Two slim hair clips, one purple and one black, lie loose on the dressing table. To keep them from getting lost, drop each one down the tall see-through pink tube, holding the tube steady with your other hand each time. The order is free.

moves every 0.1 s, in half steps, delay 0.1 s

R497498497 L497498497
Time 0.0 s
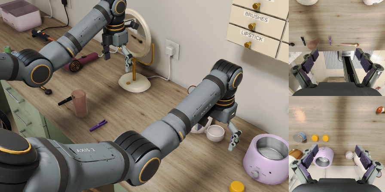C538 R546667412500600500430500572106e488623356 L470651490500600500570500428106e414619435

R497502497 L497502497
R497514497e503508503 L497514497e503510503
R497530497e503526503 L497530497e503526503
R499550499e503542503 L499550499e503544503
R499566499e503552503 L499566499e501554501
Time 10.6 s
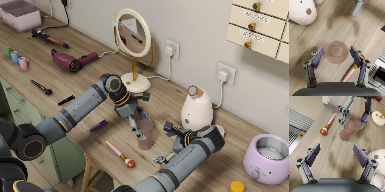C538 R509699434443566549543474586098e483661350 L495703461552585490482500402082e405670413

hold
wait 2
L484474502
L466452506501498499500
L444430512501490499500
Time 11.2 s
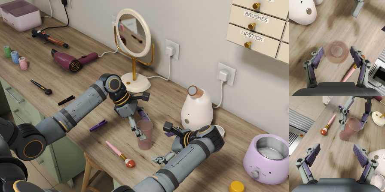C538 R509699434443566549543474586098e482661350 L494703461552585490482500402082e405670413

L427426518501478499500
R494502506501506504500 L413432524499468499500
R490508513502514510500 L403444531499460499500
R486514520502522518500 L394458537500454497500
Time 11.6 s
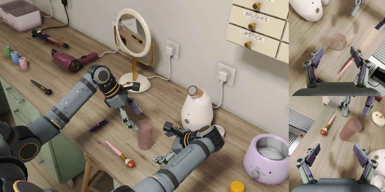C538 R509699434443566549544474586098e482661350 L485692464553584496490501400082e400673413

R485514524503526523500 L390472538500452497462
R485514524503530525500 L386486540500452497500
R486514526503530525500 L386498540500452497500
R486516523505532527500 L387512541500452497500
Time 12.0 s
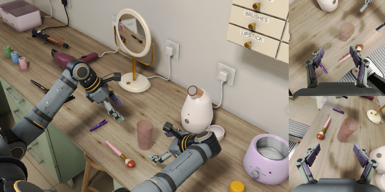C538 R507702438443559557556478580098e481663349 L469687469554584509514501401073e386677415

R488516524505532527500 L392526540500450497500
R486516523505532527500 L397542537500452497500
R486516523503532525500 L406558534500452497500
R488514524503532525500 L418574530501452499500
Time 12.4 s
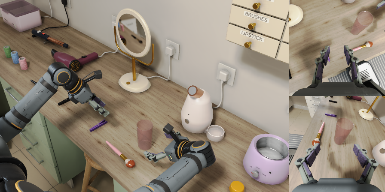C538 R505705442445550567571486569098e478666347 L453690476552583522539500408044e366679417

R488516524503532525500 L431586525501452499500
R488516524505530524500 L447586518501456499500
R488516521505526521500 L461576512501462499500
R492510514503518514500 L475552506501472499500
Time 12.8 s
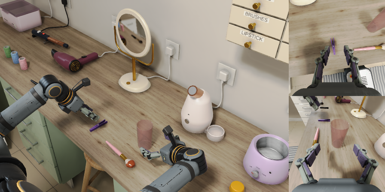C538 R503707446451542576583495556098e475669345 L441702481545582535561500421044e353678414

hold
L494510500
hold
R499498499
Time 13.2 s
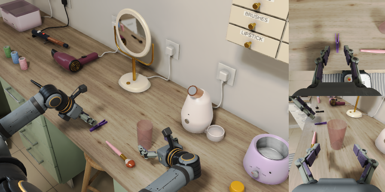C538 R502709448454538580587500550098e473670345 L438709482542582540570500428044e352679409

hold
R496500501 L500500497
R488506516 L504514501
R478514531 L507530504500502500488
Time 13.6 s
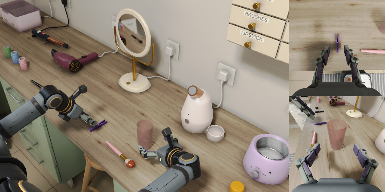C538 R502709448454538580587500549098e473670345 L438709482541582540570500429044e352680409

R470520546 L510542507
R465522553501502499482 L510548507
R464524551 L509546506500500500500
R467520546 L506542503
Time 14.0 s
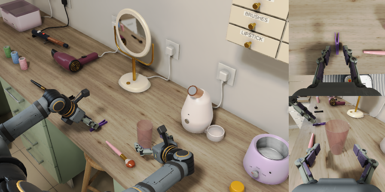C538 R498712455454537581587500549098e472667350 L440716483541582540569500428034e355680408

R476514530500500500500 L503530500
R486506517
hold
R497498500500500500470 L500500497501500501468
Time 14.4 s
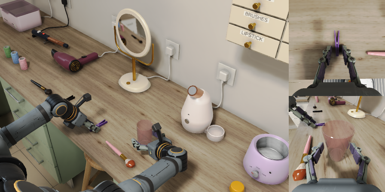C538 R494715461455537581587500549080e473664355 L440721483541582540570500428032e357681406

hold
L500500497500500500500
hold
hold
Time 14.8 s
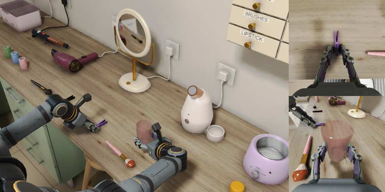C538 R494715461455537581587500549057e473663355 L440721483541582540570500428022e357681406

hold
R500498497500500500492
hold
hold
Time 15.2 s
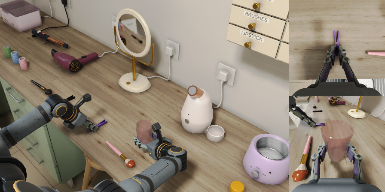C538 R494715461454537581587500549057e473663355 L440721483541582540570500428009e357681406

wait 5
R501498496
hold
hold
L506476494491494497500
R500500497 L514452488482486496500
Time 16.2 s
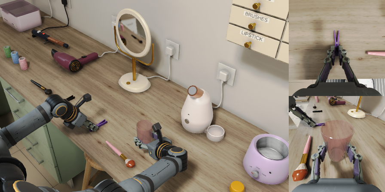C538 R494715461454537581587500549056e473663355 L440721483541582540570500428009e357681406

L522428483473478493500
L529420478465474493500
L536418474460472492500
L542420471457470492500
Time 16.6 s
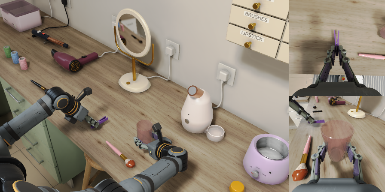C538 R494715461454537581587500549056e473663355 L443713481540585534576490435009e360681409

L546422470457470492500
L550426468456470494500
L553428468457470495500
L555432467456470496500
